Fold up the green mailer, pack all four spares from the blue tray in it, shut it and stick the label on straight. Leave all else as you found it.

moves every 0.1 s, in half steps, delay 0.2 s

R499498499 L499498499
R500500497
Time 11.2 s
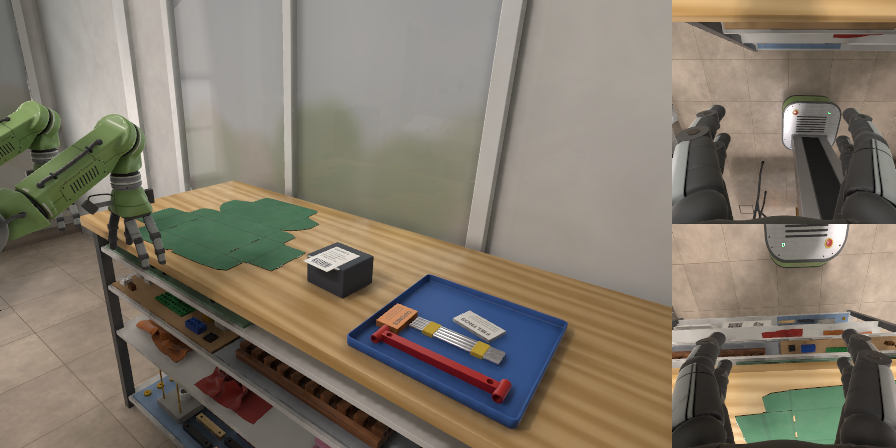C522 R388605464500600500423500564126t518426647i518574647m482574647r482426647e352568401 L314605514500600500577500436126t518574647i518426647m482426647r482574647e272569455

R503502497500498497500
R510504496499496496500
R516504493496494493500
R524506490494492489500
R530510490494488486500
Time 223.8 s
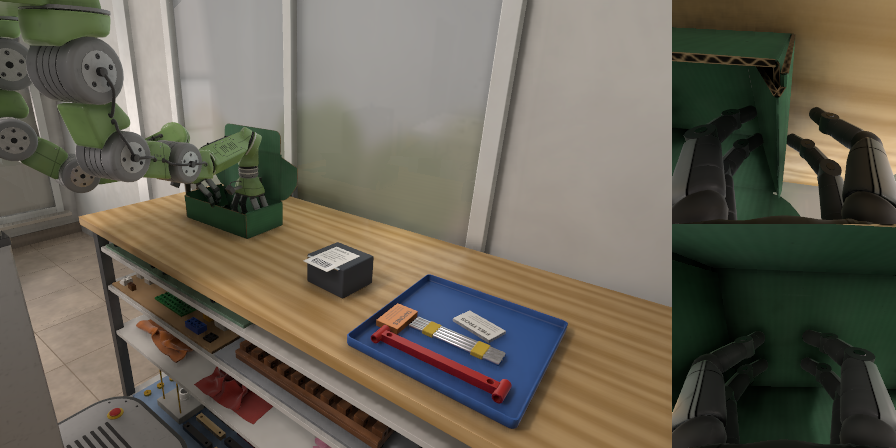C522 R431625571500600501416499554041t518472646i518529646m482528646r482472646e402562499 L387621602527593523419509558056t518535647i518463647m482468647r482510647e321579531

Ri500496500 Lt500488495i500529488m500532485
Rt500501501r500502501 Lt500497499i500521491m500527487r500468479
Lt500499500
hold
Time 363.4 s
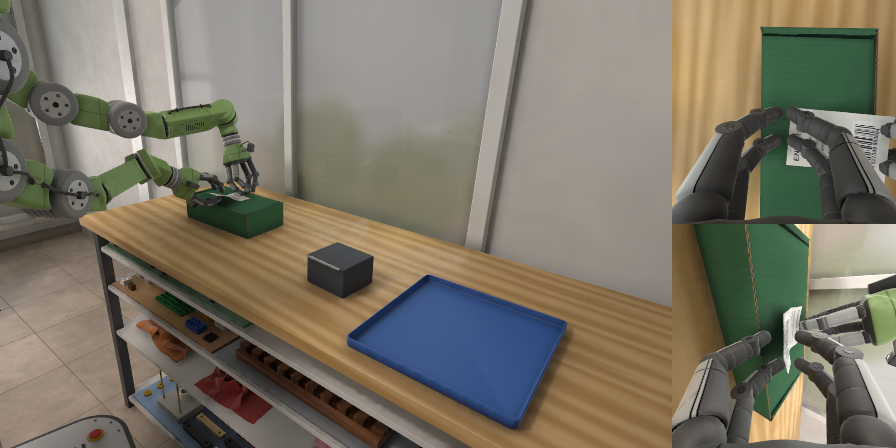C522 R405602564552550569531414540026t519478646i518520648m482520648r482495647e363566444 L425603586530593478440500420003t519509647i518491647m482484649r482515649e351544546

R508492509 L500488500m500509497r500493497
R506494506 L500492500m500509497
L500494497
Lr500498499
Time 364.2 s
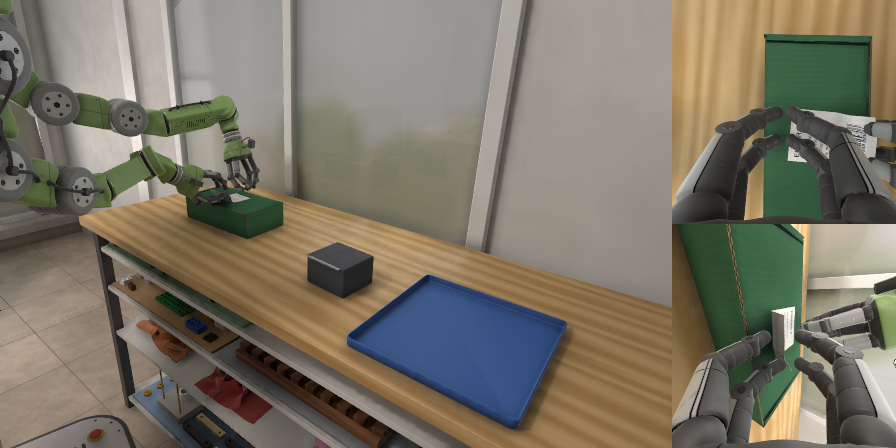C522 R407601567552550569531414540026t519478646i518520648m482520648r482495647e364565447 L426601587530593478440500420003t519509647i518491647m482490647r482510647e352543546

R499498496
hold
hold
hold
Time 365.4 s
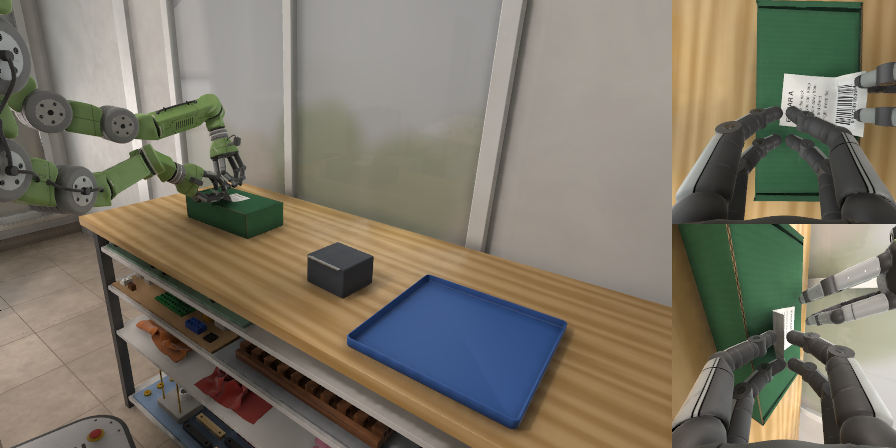C522 R407600567552552568531414541006t519487646i518509647m482511647r482494647e364565447 L410600592530593478440501420003t519509647i518491647m482490647r482510647e341551547

Rt500505500e501486504 L465512499e484512499
Rt500501500i500499499m500498499 L487516499e497508503
Rt500508496i500487493m500486494r500513493 L499518499
Rt500515491i500475485m500475487r500524486 L500518497
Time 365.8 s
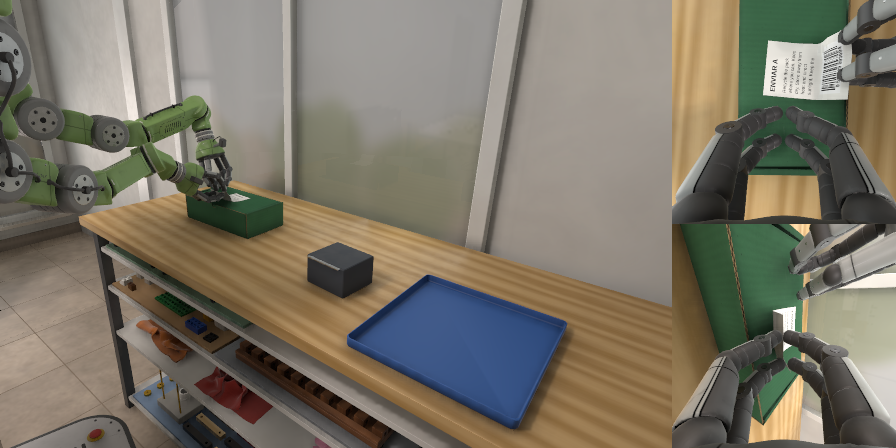C522 R407600567551553568532415542000t519492647i518507647m482512647r482494647e364563447 L401603593530593478440500420003t519509647i518491647m482490647r482510647e337554546

Rt500521488i500468479m500469482r500532479 L500510497
Rt499514493i500476487m500479490r500524487
Rt499515492i500475485m500479489r500525485 Lm500500501
Rt499517491i500472483m500476487r500528483
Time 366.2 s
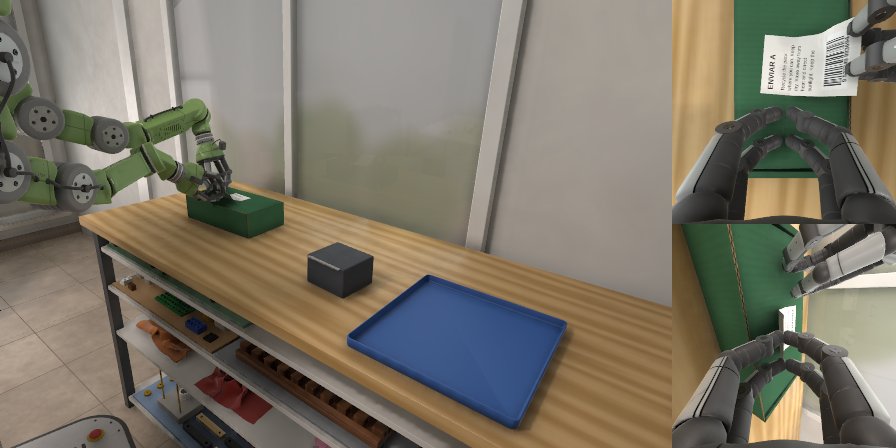C522 R407600566551553568532415542000t519494645i518505646m482507645r482496646e364564447 L401605594530593478440501420003t519509647i518491647m482491646r482509646e337555546

Rt500518490i500471482m500475486r500529482
Rt500519489i500470480m500473484r500530480
hold
R503496503497500500500
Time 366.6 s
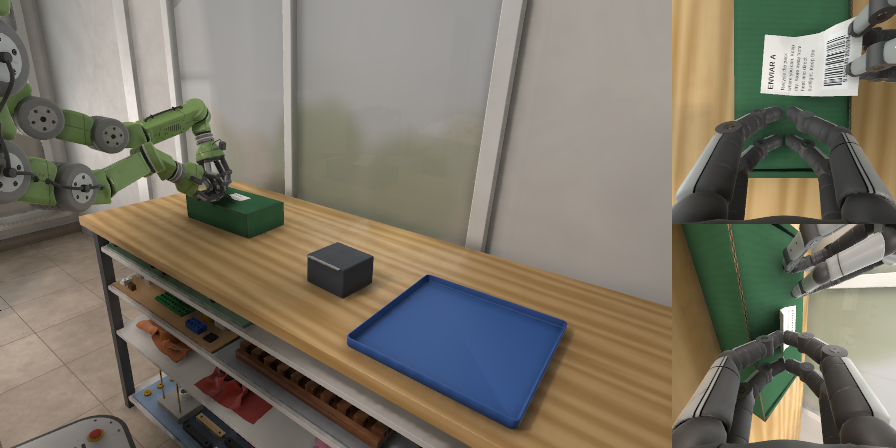C522 R407600566551553568532415542000t519494645i518505646m482507645r482496646e364564448 L401605594530593478440501420003t519509647i518491647m482491646r482510646e337555546

R506492506496500501500
R507490507 L499510496
R507490507497500503500 L499512496m500499502
R507490507497500503500
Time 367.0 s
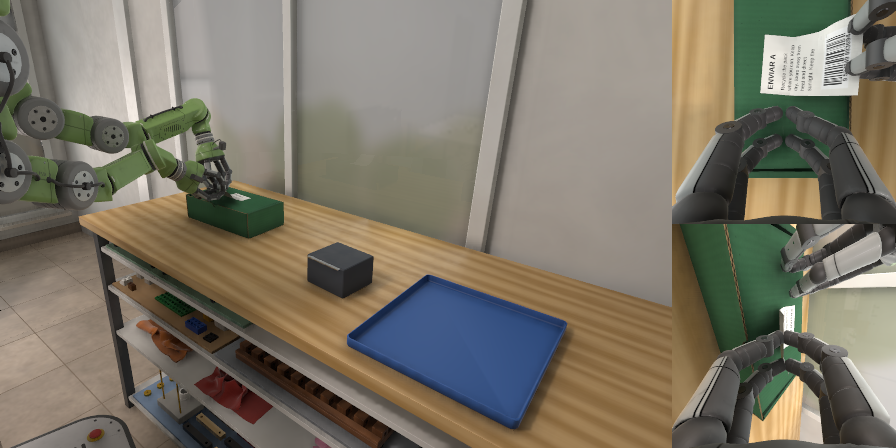C522 R407599567551555567533416543000t519494645i518505646m482507645r482496646e364563449 L401604594530593478440501420003t519509647i518491647m482491646r482510646e337555546

R506490506497500503500
R504492504496500504500
R504488507494500503500 Lm500497502
R504490507
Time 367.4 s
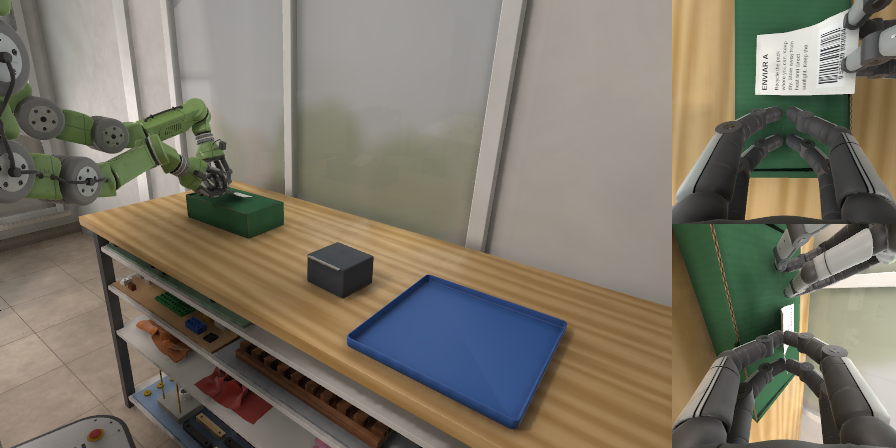C522 R408597569550557565535418545000t519494645i518505646m482507645r482497646e366560452 L401604594530593478440501420003t519509647i518491647m482492646r482510647e337555546

R506492506497500503500
R506490506496500504500
R506488506496500504500 Lm500496502
R504490504496500504500
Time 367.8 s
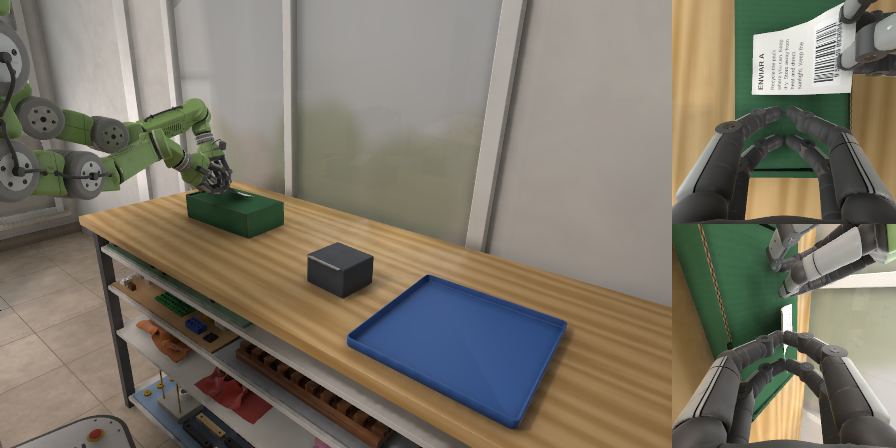C522 R409595570549560564536420547000t519494645i518505646m482507645r482497646e366559454 L401604594530593478440501420003t519509647i518491647m482492646r482510647e337555546

R504490504
R504490504496500501500i500470480m500474485 Lr500498501
R504490504496500501500 Lm500495502
R503490503497500503500
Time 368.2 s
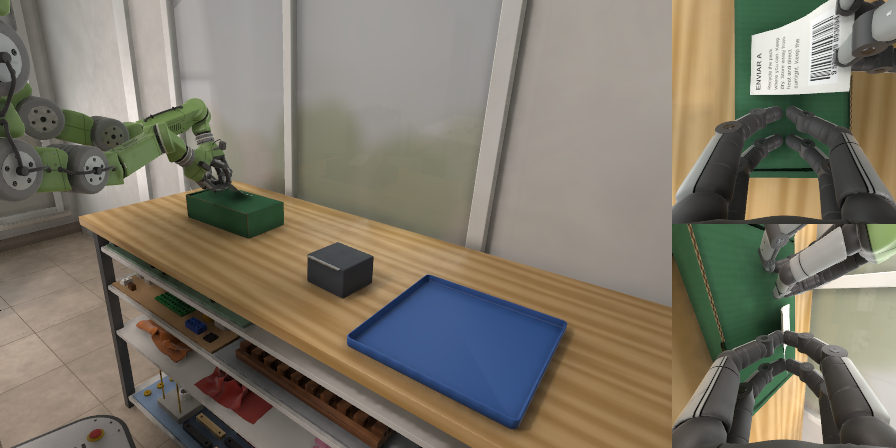C522 R410593571547563562538422550000t519494645i518505646m482507645r482497646e367556457 L401604594530593478440501420003t519509647i518491647m482491646r482510647e337555546

R501494501 Lr500499500
R501492501
R501494501
R501492501
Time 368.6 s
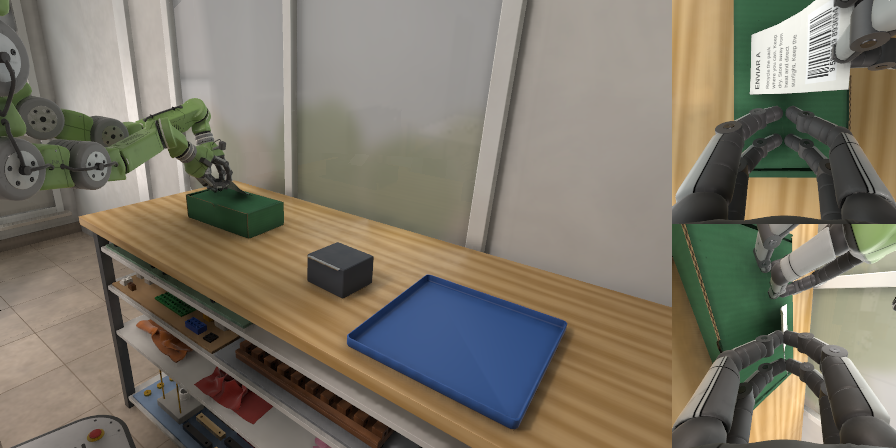C522 R411592572546564561539423551000t519494645i518505646m482507645r482497645e368555458 L401604594530593478440501420003t519509647i518491647m482491646r482509647e337555546

R503494500
R503494500
hold
Lr500500499
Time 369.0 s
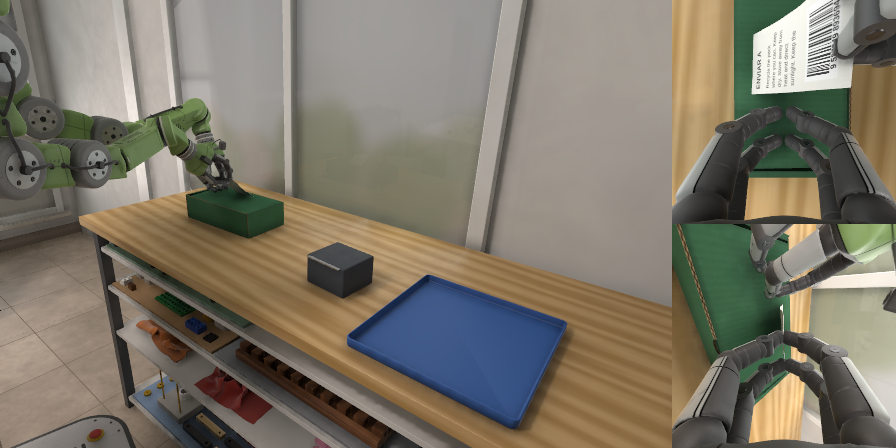C522 R411590572546564561539423551000t519494645i518505646m482507645r482497645e368554458 L401604594530593478440501420003t519509647i518491647m482491646r482509647e337555546

Lr500501500
hold
hold
R507498501500494500500 L499488496499498501500m500495503r500500501
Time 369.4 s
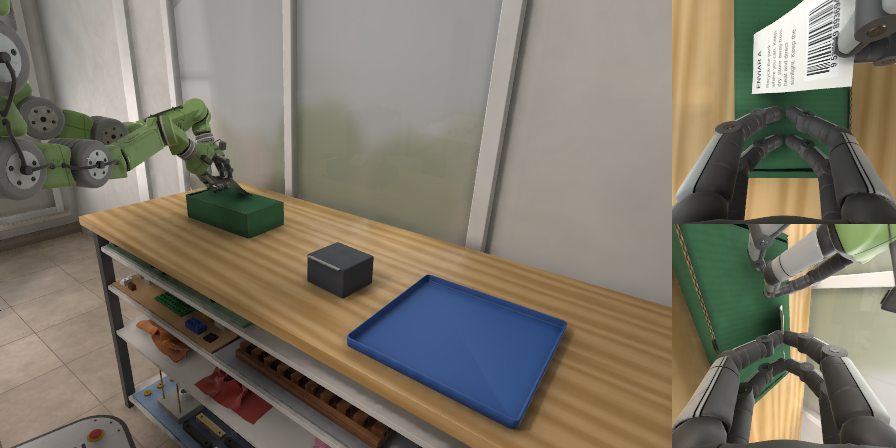C522 R411590572546564561539424551000t519494645i518505646m482507645r482497645e368554458 L401605594530593478440501420003t519509647i518491647m482491646r482510646e337555546

R514496503500488500500 L503468497m500494503
R511498500 L516454504m500498501
R504500496 L527456510m500503499
R499506493503500500500 L537466509m500504498
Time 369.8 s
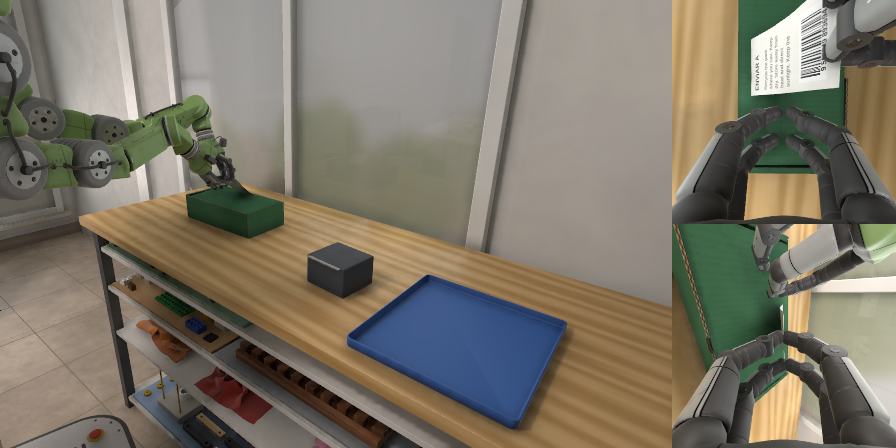C522 R413590573543565563537424553000t519494645i518505646m482507645r482497645e369554458 L402601594530593478440500420003t519509647i518491647m482487649r482510647e337554546

R496510490506500497500 L541478504r500500499
R493518487508500494500 L545490494
R490524484510500493500 L550496482
R490530482511500492500 L551504469
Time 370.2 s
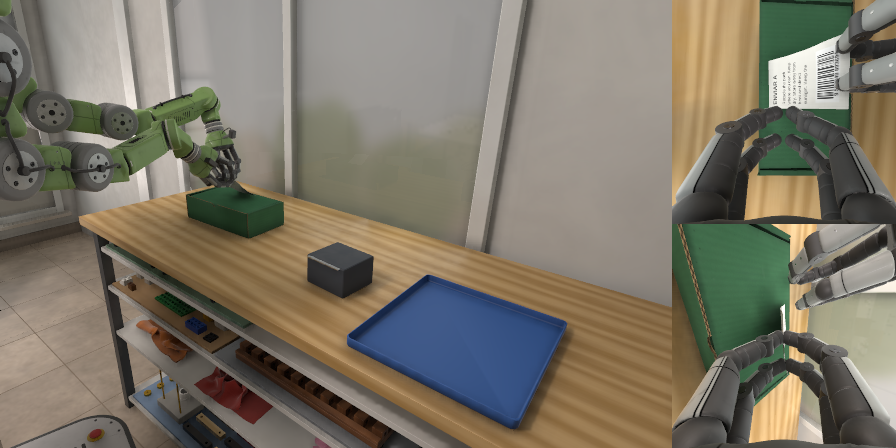C522 R413592572544562565535422551000t519494645i518505646m482507645r482497645e369555457 L410595596529593478440500420003t519509647i518491647m482490647r482509647e343546549

R490532482511500492500 L551510463
R492532486513500493500 L544518462
R493532487513500493500 L535526465
R496522493508500494500 L523526475
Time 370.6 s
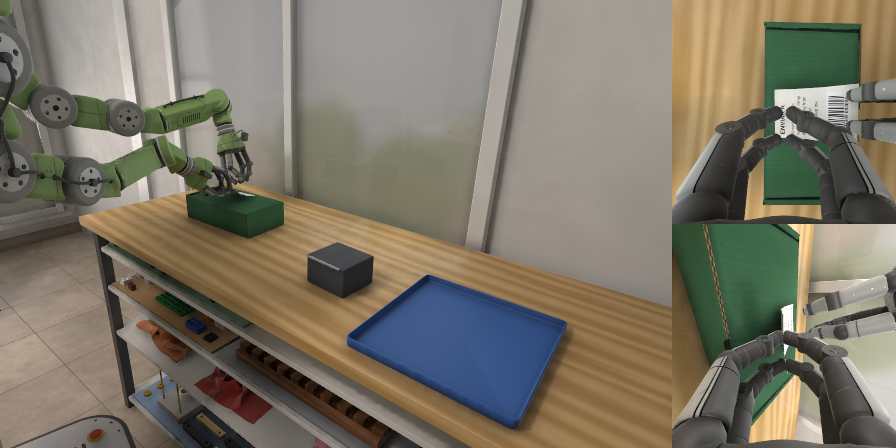C522 R411599569548554570531416544000t519494645i518505646m482507645r482497645e366563449 L422597589529593478440500420003t519509647i518491647m482490647r482510646e350543547

R497506497 L513520484
L503510494
hold
hold
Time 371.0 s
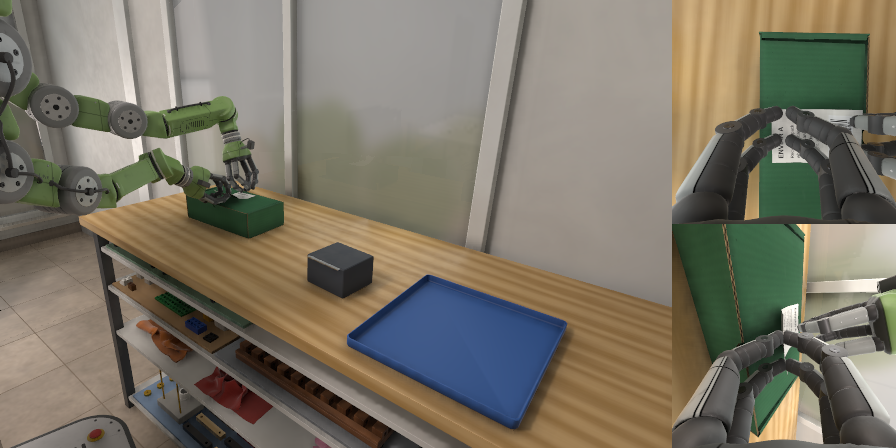C522 R410602569549550572528413541000t519494645i518505646m482507645r482497645e366565448 L425602586529593478440500420003t519509647i518491647m482490647r482510646e351544546

L499498496
hold
L499498496
hold
R503498497i500469480m500475486r500529481
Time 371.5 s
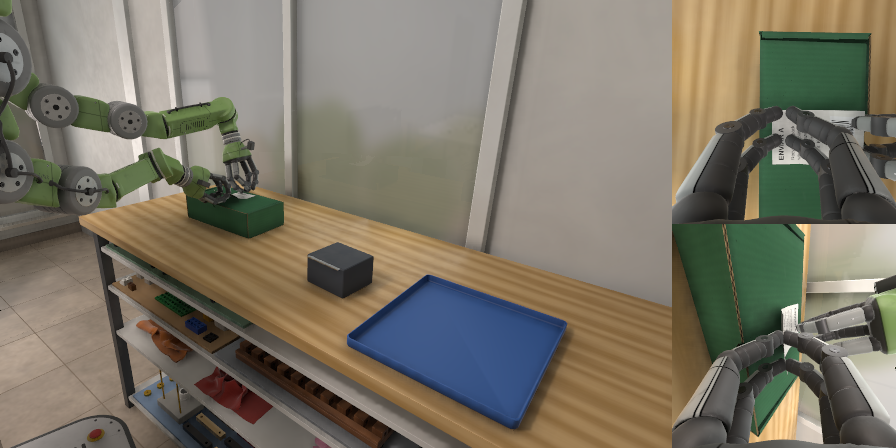C522 R410602569549550571528413541000t519494645i518505646m482507645r482497645e366565448 L425602586530593478440500420003t519509647i518491647m482490647r482510646e351544545

hold
hold
hold
L499508496
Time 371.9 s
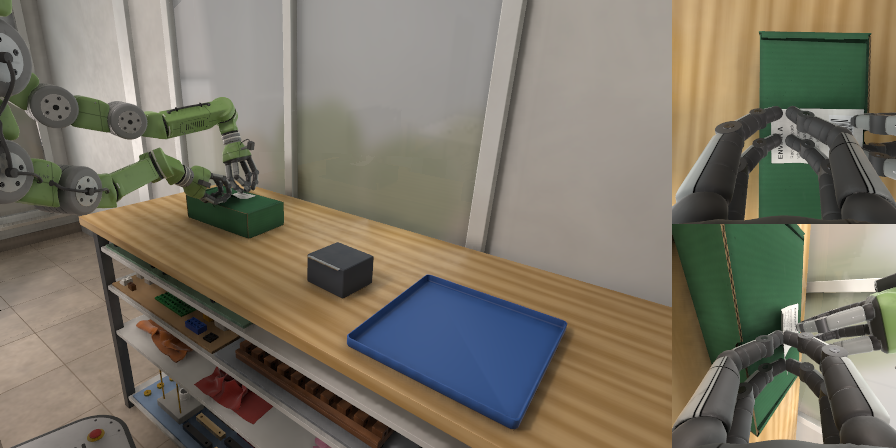C522 R411602569549550571528413541000t519494645i518504646m482507645r482497646e366565448 L425602586530593478440500420003t519509647i518491647m482490647r482510646e351544545

L499516496
L500522497
L499522499
L496522496
Lm500497502r500499501
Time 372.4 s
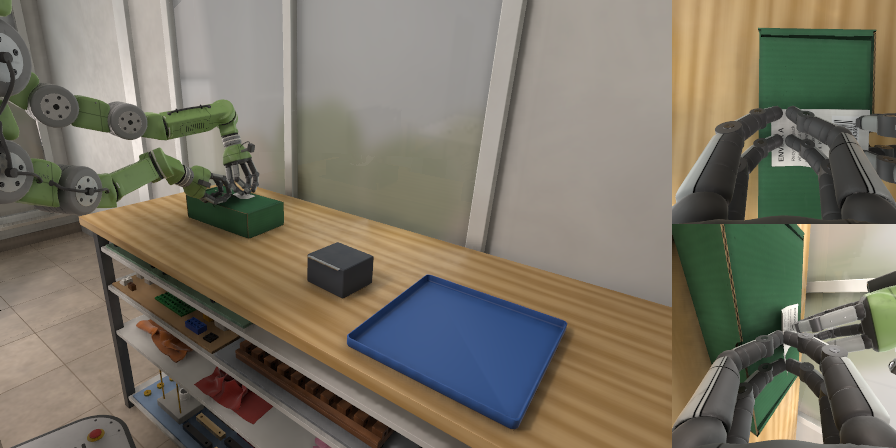C522 R411602569549550572528413541000t519494645i518504646m482507645r482496646e366565448 L426604586530593478440501420003t519509647i518491647m482493645r482510646e352544546

Lm500496502
L496520496
R499500499t500501498i500490494m500495496r500509496 Lr500498502
Rt500492498i500505499m500505499r500501500 Lm500495503
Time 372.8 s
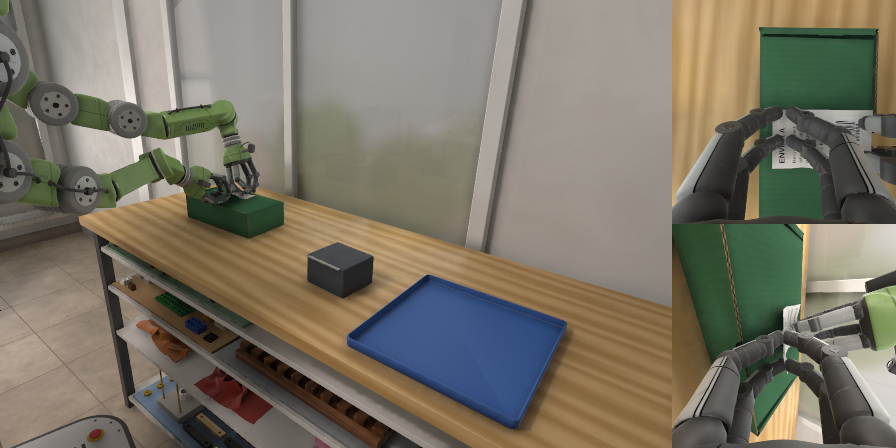C522 R411602568549550572529413541000t519494645i518504646m482507645r482496646e366565448 L426604586530593479440501420003t519509647i518491647m482493645r482510646e352544546

hold
Rt500493498m500505499r500501500 Lm500494503
R499500499t500492498i500509502m500505499
Rt500490498i500510502m500506499
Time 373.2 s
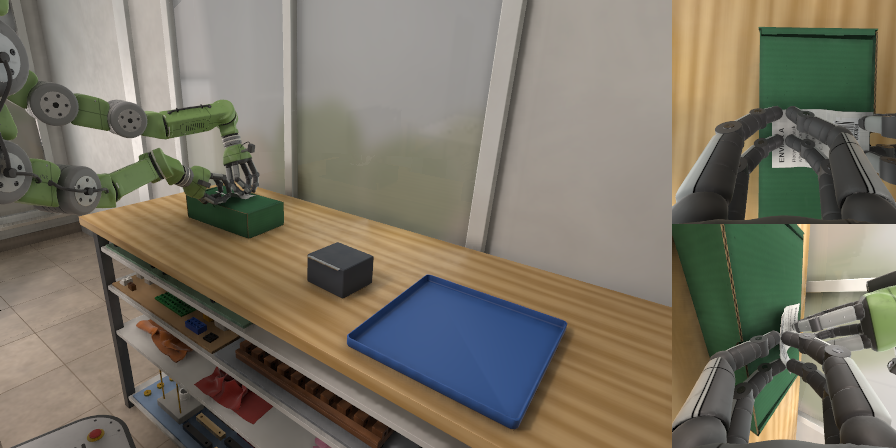C522 R411602568549550571529413541002t519488644i518506644m482511644r482495646e366565448 L426604586530593479440501420003t519509647i518491647m482492646r482510646e352544546

Rt501487500i500508502m500507500 Lm500493503
Rt500494502m500507501
Rt500500503m500503502 Lm500493503
Rt500504502
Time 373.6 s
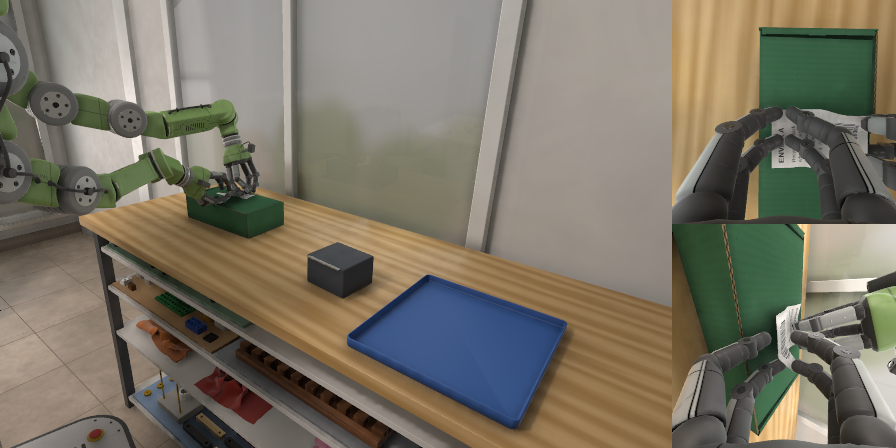C522 R410602568549550571528413541024t519477643i518516646m482517643r482495647e366565448 L426604586530593479441501420003t519509647i518491647m482492646r482509646e352544546

Rm500499501 Lm500492503r500500502
hold
hold
R497500494
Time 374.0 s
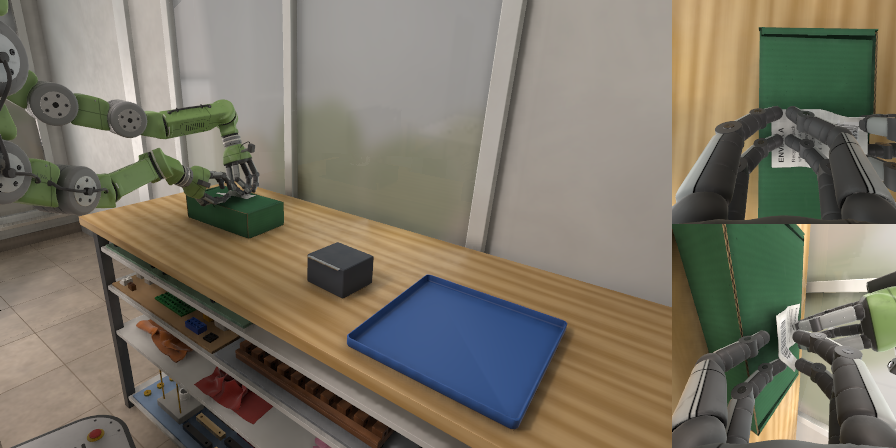C522 R410602568549550572528413541024t519478645i518518647m482520645r482496647e366565448 L426604586530593479441501420003t519509647i518491647m482492646r482509647e352544546

R493500490
R492500486 Lm500492504r500501502
R490498484
R489498483 L496522496499500499500
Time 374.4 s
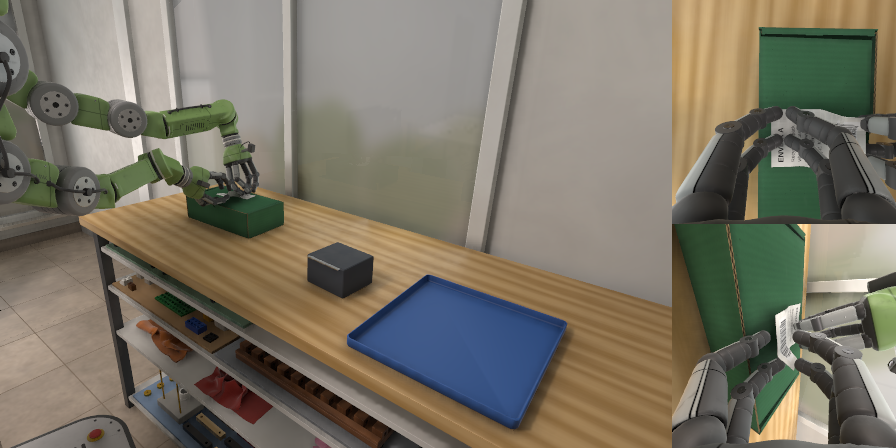C522 R410602568549550572528413541024t519478645i518518647m482520645r482493648e366565447 L426604586530593479441500420003t519509647i518491647m482491646r482509647e352544546

R487498482 Lm500491503r500500501
R494500489t500500501
Ri500501500m500501501
Rt499499501
